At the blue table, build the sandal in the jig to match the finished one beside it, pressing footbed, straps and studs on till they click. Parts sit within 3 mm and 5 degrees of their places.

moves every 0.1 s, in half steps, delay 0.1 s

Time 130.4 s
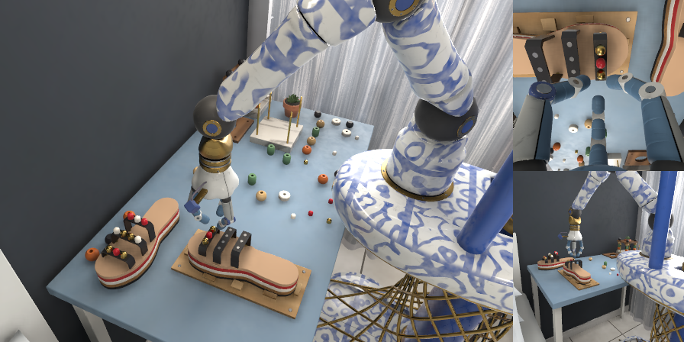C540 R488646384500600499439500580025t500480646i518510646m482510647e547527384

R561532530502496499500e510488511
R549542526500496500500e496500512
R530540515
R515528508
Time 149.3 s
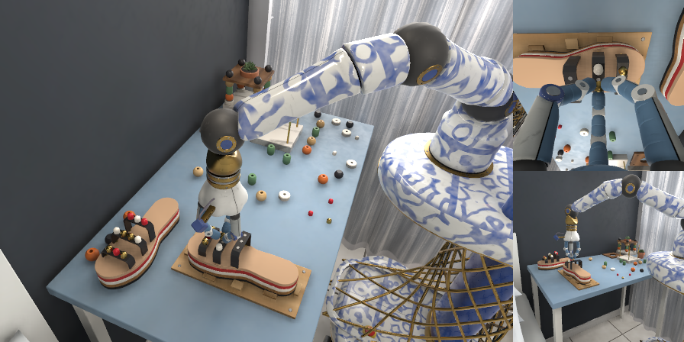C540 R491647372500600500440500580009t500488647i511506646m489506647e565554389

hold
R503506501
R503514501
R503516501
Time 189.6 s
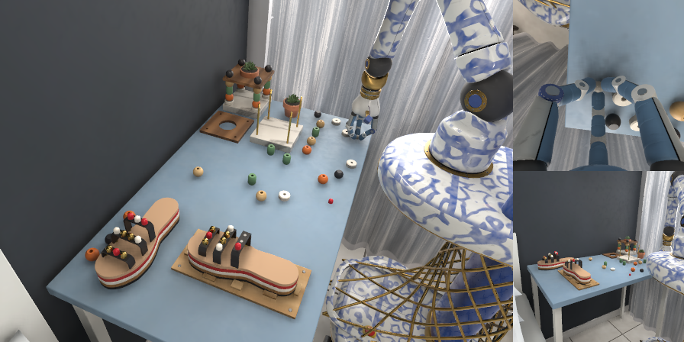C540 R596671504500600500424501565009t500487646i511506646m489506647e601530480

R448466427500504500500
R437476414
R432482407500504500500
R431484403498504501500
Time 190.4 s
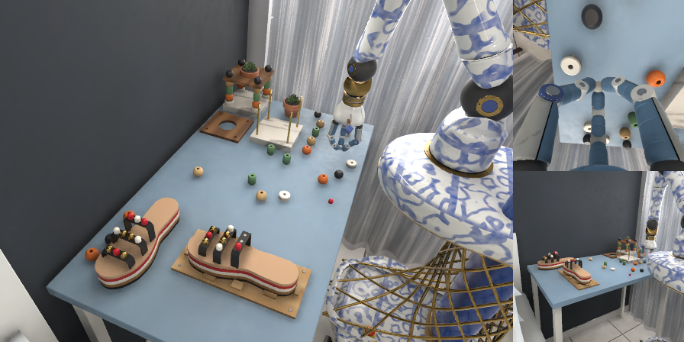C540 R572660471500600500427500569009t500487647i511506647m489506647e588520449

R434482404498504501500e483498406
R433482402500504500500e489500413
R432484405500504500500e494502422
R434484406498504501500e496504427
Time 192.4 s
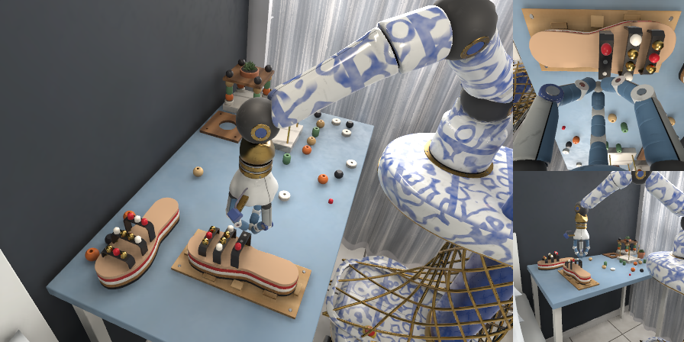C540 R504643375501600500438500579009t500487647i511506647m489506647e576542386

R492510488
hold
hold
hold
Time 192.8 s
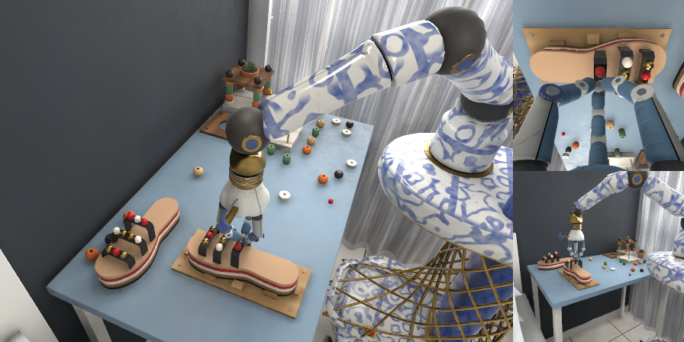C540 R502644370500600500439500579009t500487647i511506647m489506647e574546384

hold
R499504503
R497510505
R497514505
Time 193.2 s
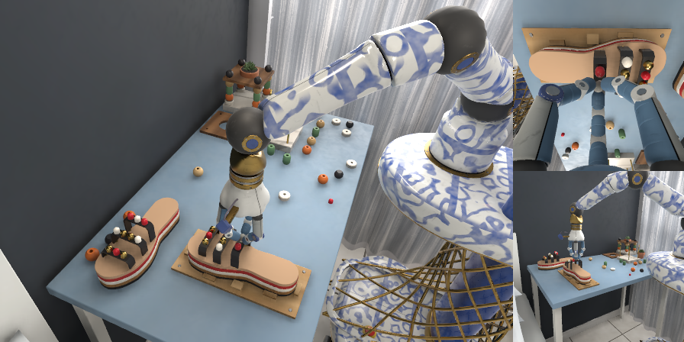C540 R502644370500600500439500579009t500487647i511506647m489506647e574546385

R499514503
hold
R501504502
Rm506498497
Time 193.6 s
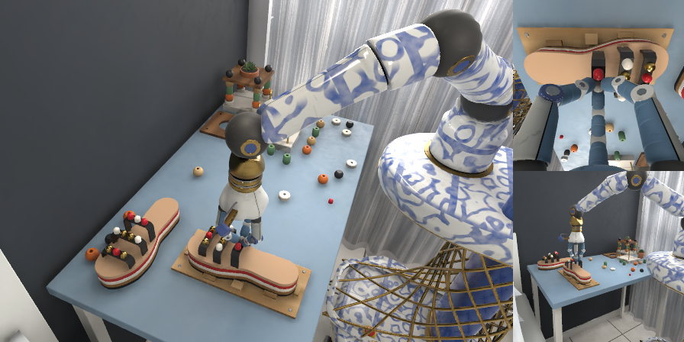C540 R501647371500600500438500579009t500487647i511506647m489506647e573547385

hold
R500500500t500507497i490495494m510495495
R500498500t500520488i474486481m525486482
R500494500t500533476i462478461m538479462
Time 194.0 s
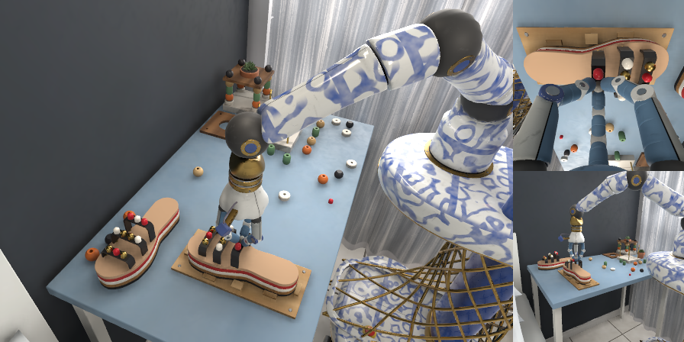C540 R501647371500600500439500579008t500488646i510505646m490506646e573547385

Rt500538468i457476448m543476449
R500500500t500532473i461478454m539478454
R500508500t500532472i461478452m539477452
R500514500i460477451m540477451
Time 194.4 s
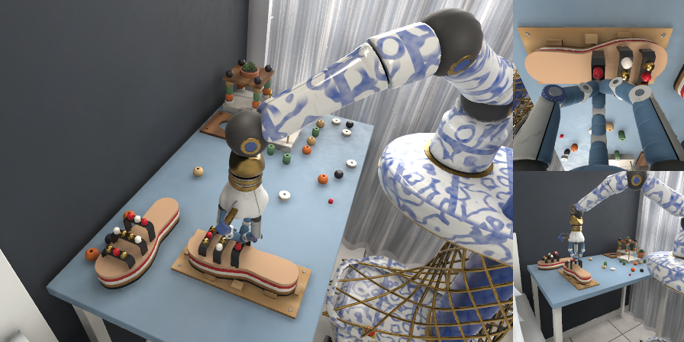C540 R501646371500600500439500579000t500493643i507504645m493504645e573547385

R500522500
R500528500
R500530500
hold
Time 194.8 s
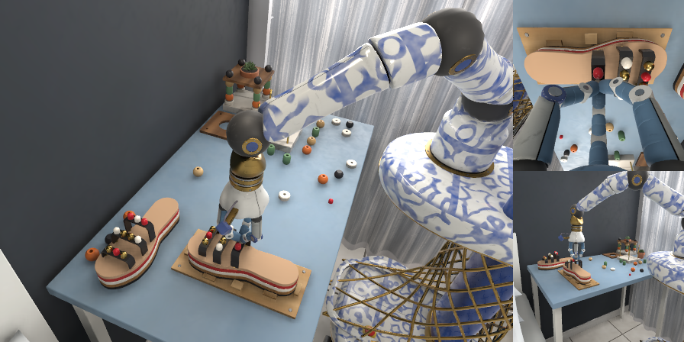C540 R501646371499600500439500579000t500493643i507504644m493505645e573547385

hold
R500522500501502497500t500529476i463479457m537478457
R500514500t500514490i477487480m523486480
R500506500t500494501i500500498m499500498
R500498500t500487503i510506502m490505502
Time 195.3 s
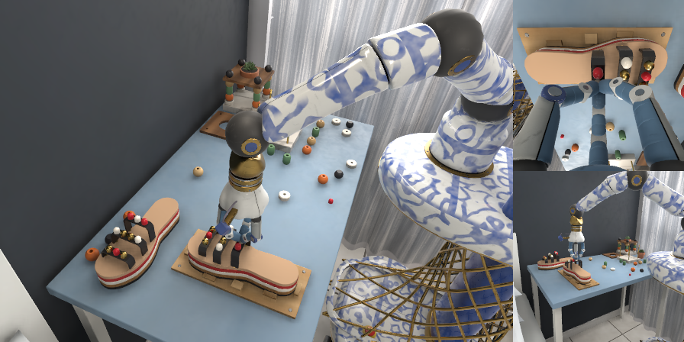C540 R501646371500600500439500579000t500493643i507504644m493504644e573547385

R500496500t500485504i512508503m488507503
Rt500487504m489506503
Rt500497501i504503501m496503501
Rt500501500m499500500
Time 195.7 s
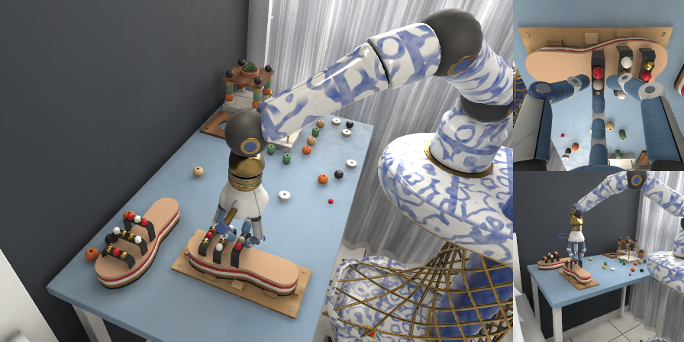C540 R501646371500600500439500579027t500478647i518511647m482510647e573547385

R500498500i499499500m501499500
R500486500
R503474503t500501500
R518472515
R534480531
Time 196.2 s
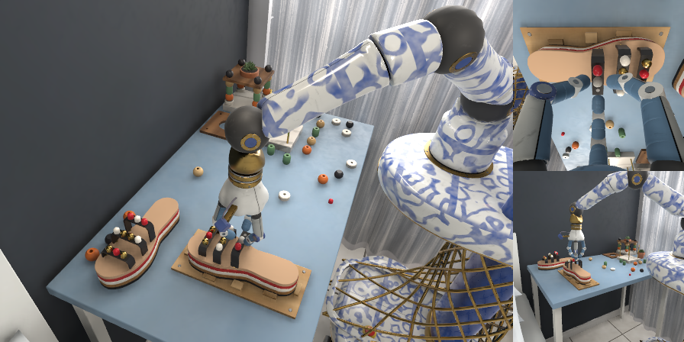C540 R501643371500600500439500579024t500480647i518510647m483510647e574545385

R553500550500498500500
R567518562e533454516
R574530568e531458517
R577532571
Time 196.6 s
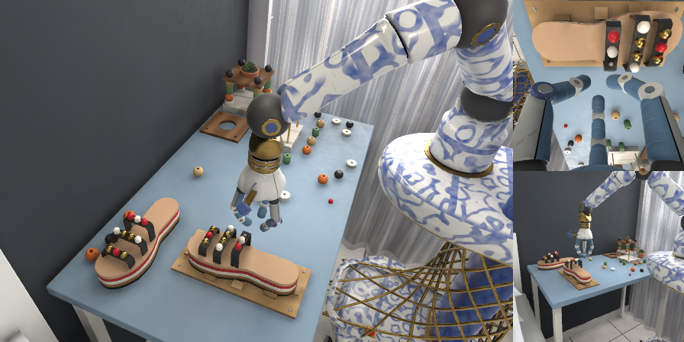C540 R509642379500600500439500579024t500480647i517510647m483510647e580536388

R578532573
R578532573
R577532571499498498500
R577532571
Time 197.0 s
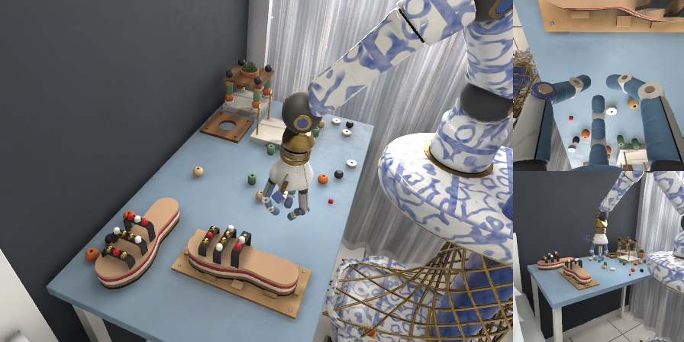C540 R527649395499600500438500579024t500480647i517510647m483510647e585528394

R577532571502498499500
R577532571
R575530572
R575530572
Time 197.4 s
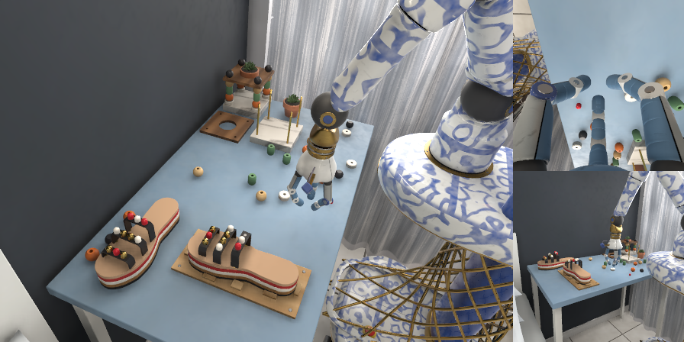C540 R544656410499600500437500578024t500480647i517510647m483510647e585523403

R571530567
R565528560
R547520545499498498500
R532512531
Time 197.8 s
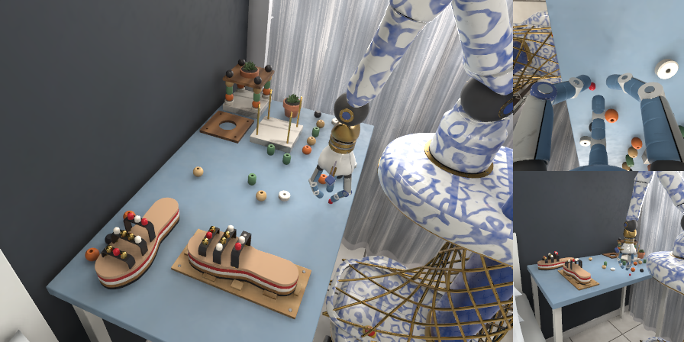C540 R558662423500600500437500578024t500480647i517510647m483510647e583522416

R515506514
hold
R500500500
hold
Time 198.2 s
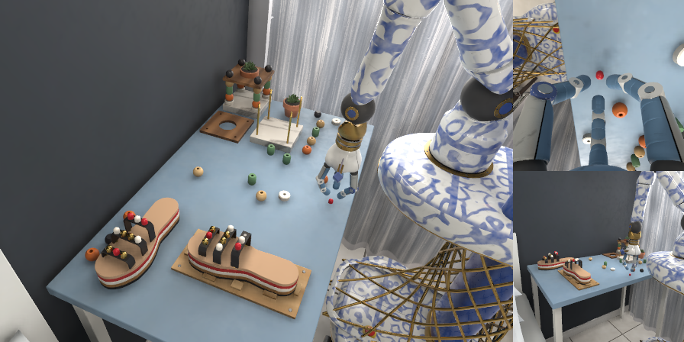C540 R563664427500600500436500577024t500480647i517510647m483510647e581522421

R500502500
R500510500
R498520501
R498530501
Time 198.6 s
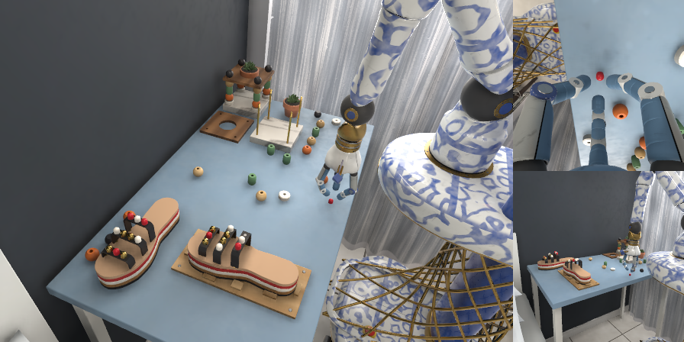C540 R563665427500600500437500577024t500480647i517510647m483510647e581522421

R498538501501500502500
R500534500
R500526500
R500514500
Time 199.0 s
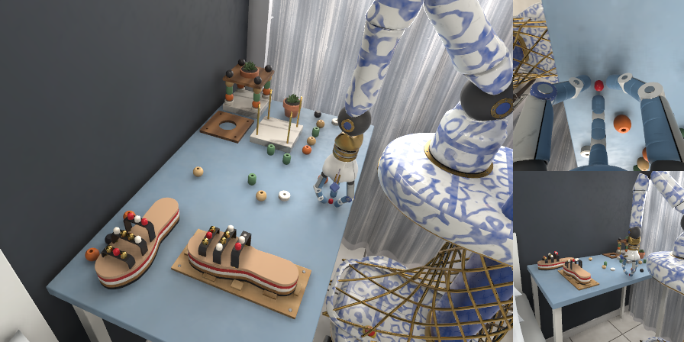C540 R562672428500600500437500577024t500480647i517510647m483510647e574528426

hold
Rt500504500i496498500m504498500
hold
Ri496498500
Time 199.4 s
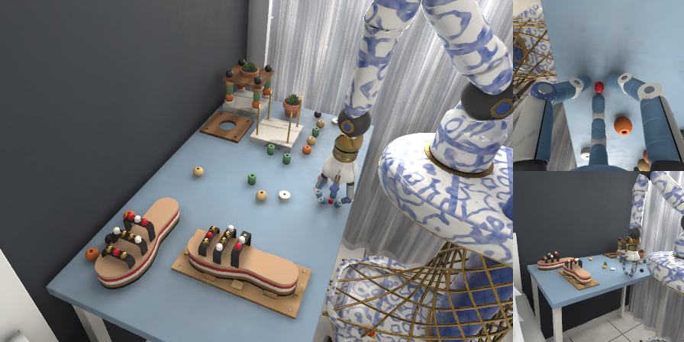C540 R562672427500600500437500577021t500482646i516509647m484509646e573529426

Rt500504500i496497500m504498500
Rt500504500i496498500m504498500
Rt500504500i496498500m504498500
Rt500504500i496498500m504498500
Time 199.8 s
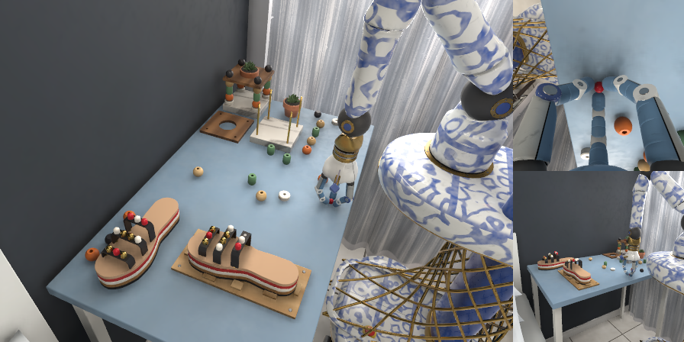C540 R562672427500600500437500577012t500486646i512507647m488507646e573529427

Rt500504500i500501500m499501500
Rt500501499i498499499m502499499
Rt500503498i495497497m505497497
hold
hold
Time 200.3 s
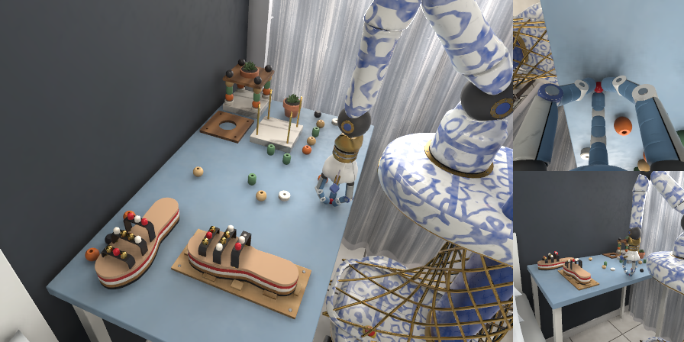C540 R562672428500600500437500577009t500488646i511506646m489506646e573529427

R500492500t500502499
R497478499
R482460485
R466450469500502500500i495498498
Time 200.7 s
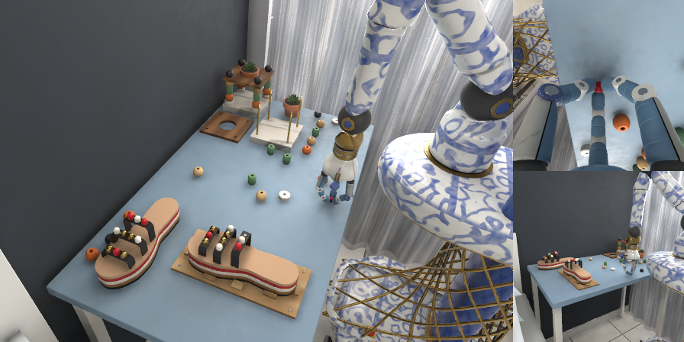C540 R562670427500600500437500577009t500487646i511506646m489506646e575527425

R447454448t500503499m504498498
R432462437
R424466433
R424468431
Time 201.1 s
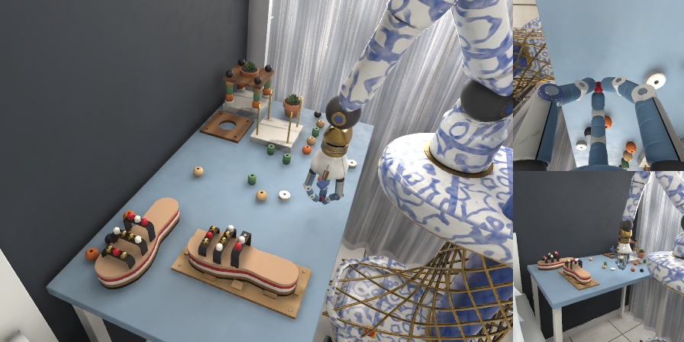C540 R550661417500600500437500578009t500487646i511506646m489506646e582523410

R424468433500502500500
R424468433e503520448
R424468433
R426468430
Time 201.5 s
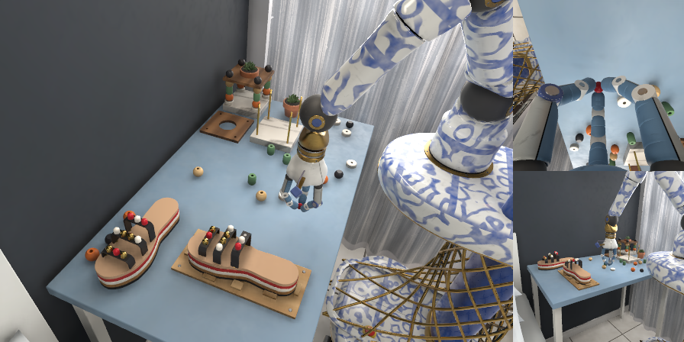C540 R534654403500600500438500579009t500487646i511506646m489506646e584527398

R424468433500502500500
R424470433
R424470433
R427470434
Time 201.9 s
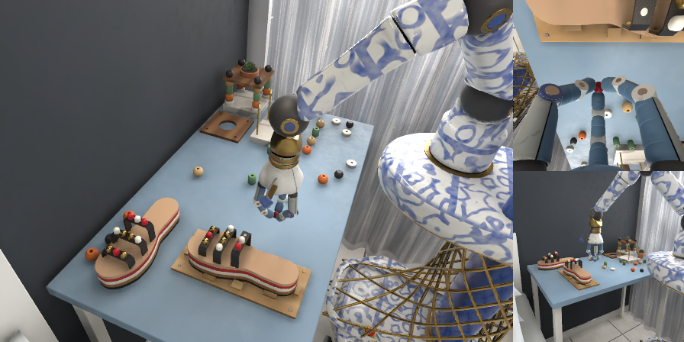C540 R520648390501600501439500579009t500487646i511506646m489506646e582533390

R433472440499502503500
R443476450
R461492465m505499499
R476506481
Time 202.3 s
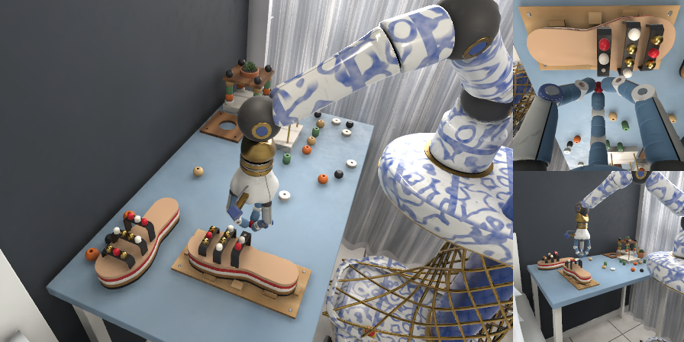C540 R505642377500600501440500580009t500487646i511506646m489506646e577541386

hold
hold
hold
hold
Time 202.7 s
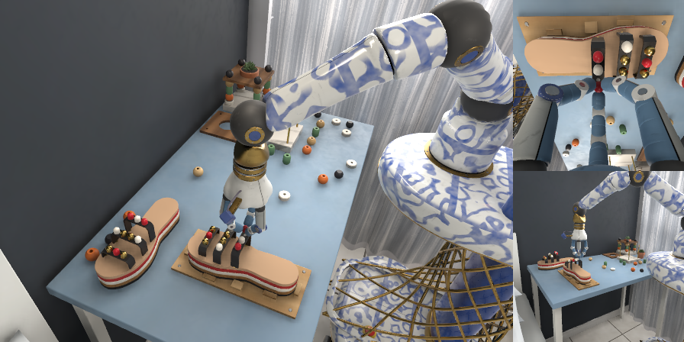C540 R503644375500600500440500580009t500488646i511506646m489507647e575544385

hold
R500508500
R502516499
R500518500
R500514500
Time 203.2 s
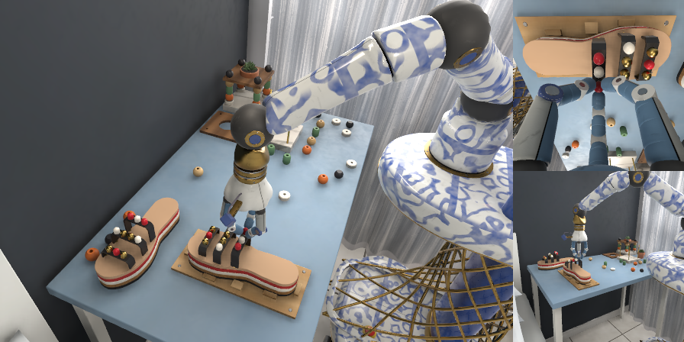C540 R503646375500600500440500580009t500488646i511506646m489507647e575544385

R500510500
hold
hold
R500498500t500506497i490495495m509495494
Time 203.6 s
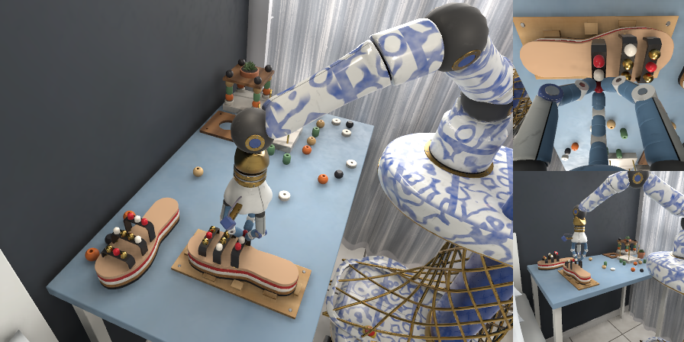C540 R503647375500600500440500580009t500488646i511506646m489507647e574545385

R500496500t500519489i475487482m525486481
R500496500t500531477i462479462m537478462
R500498500t500536470i457476450m542476450
R500508500t500532473i461478455m539478455
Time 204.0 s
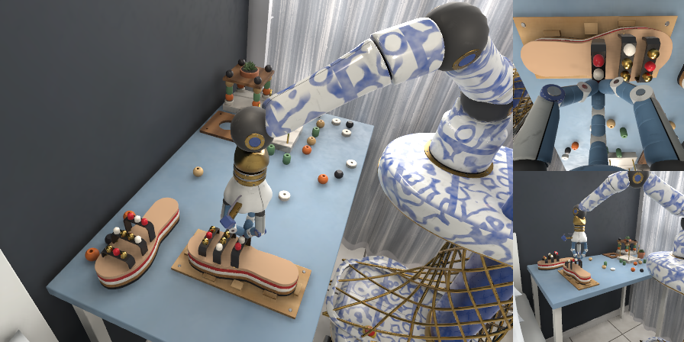C540 R503646375500600500440500580000t500494643i507504644m492504644e574545385

R500518500i461477454m539478454
R500524500t500530474i461476452m539477452
R500530500
hold
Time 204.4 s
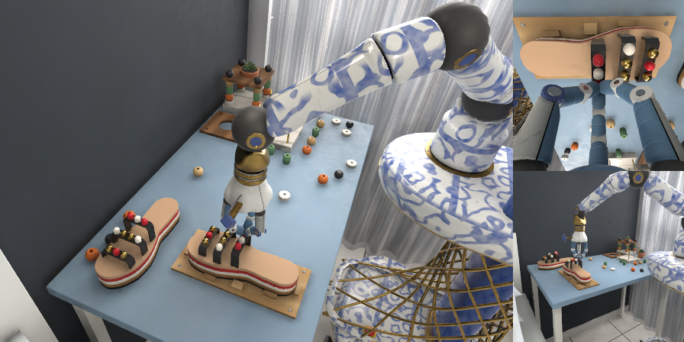C540 R503646375499600500440499580000t500494642i507505644m492505644e574545385

hold
hold
R500522500t500527478i463478459m537478459
R500514500t500513491i478486481m523486481
R502506499t500494501i501499498m500500498
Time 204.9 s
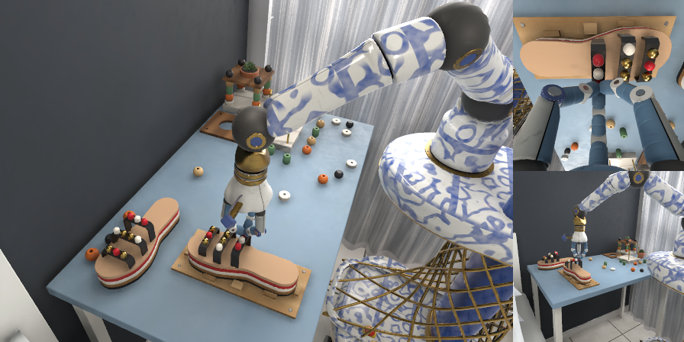C540 R503646375499600500440499580000t500494642i507505644m492505644e574545385

R502500499t500486504i510505502m490505502
R502498499t500484505i512506503m489507503
Ri512507504m489507504
Rt500497501i505503501m496503501
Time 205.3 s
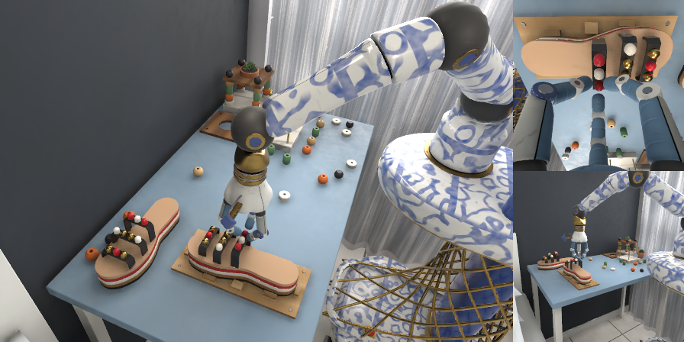C540 R503646375500600500440500580022t500480646i516509646m484509646e574545385

Rt500501500i500501500
R500496500i498499500m501499500
R500488500
R500474500t500497500i503501500m498501500
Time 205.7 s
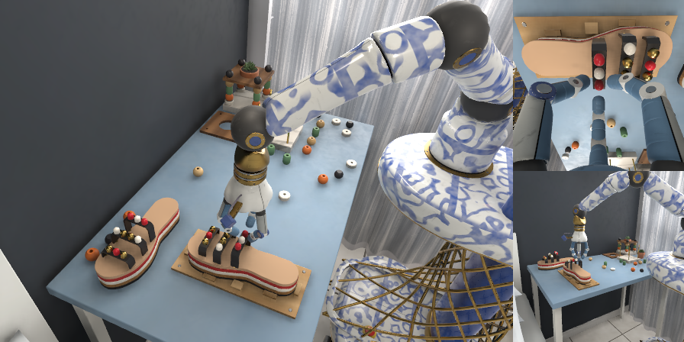C540 R503646375500600500440500580026t500479647i518511647m482511647e574544385

R505456496t500491500i508504500m493504500e516482497
R513440489t500486500i512507500m488507500
R529430473t500488500i511506500m489506500
R540428463i507504500
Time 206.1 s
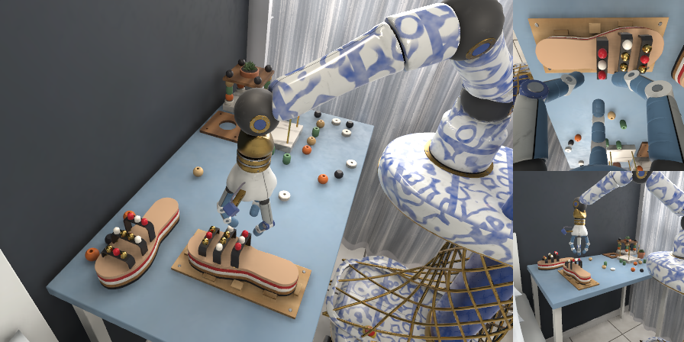C540 R505636374499600500440500580045t500468647i526515647m474515647e578540385

R545432457
R540442463
R531456473m499501500
R520472483
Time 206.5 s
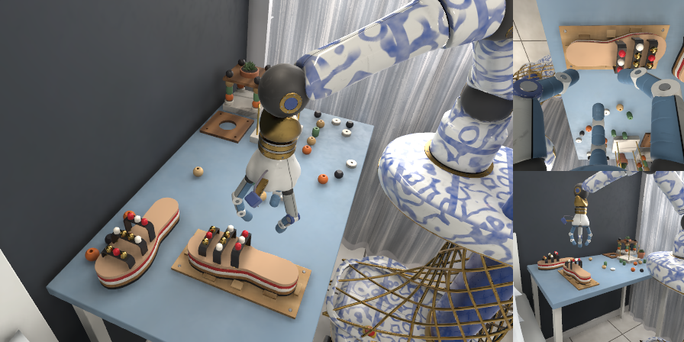C540 R513623365499600500439500580055t500464647i531518647m469517647e587532384

R509488490
hold
R500500500
hold
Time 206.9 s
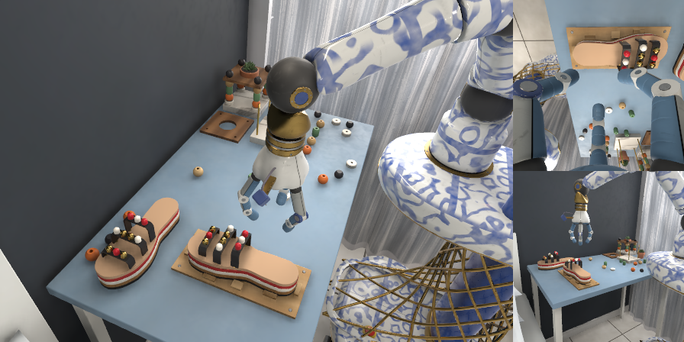C540 R515620364500600500439500580056t500464647i531518647m469518647e590530384

hold
hold
hold
hold
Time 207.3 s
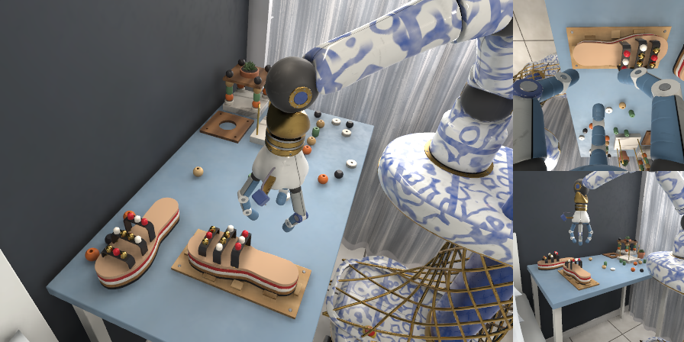C540 R515620364500600500439500580056t500464647i531518647m469518647e589530384

hold
hold
hold
hold
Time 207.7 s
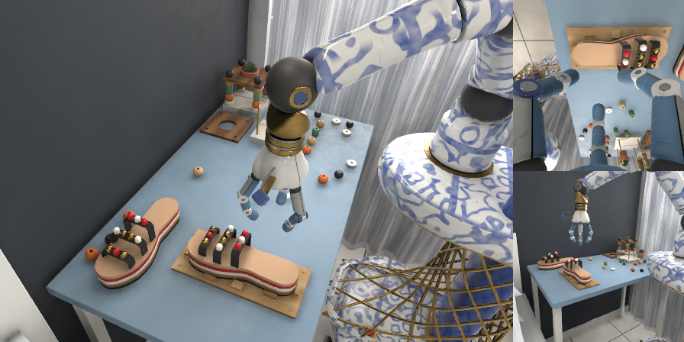C540 R515620364500600500439500580056t500464647i531518647m469518647e589530384

done
